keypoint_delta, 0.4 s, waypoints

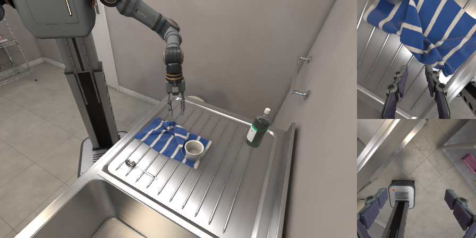R -540 400 278, 0 100 0, -96 0 -28, 106. L 18 523 639, 10 98 -17, -99 8 -7, 36. Camera 601, 3 67 75, 100 -5 0

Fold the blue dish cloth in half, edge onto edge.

R500500500500500500500500500 L532504470478496501461512552
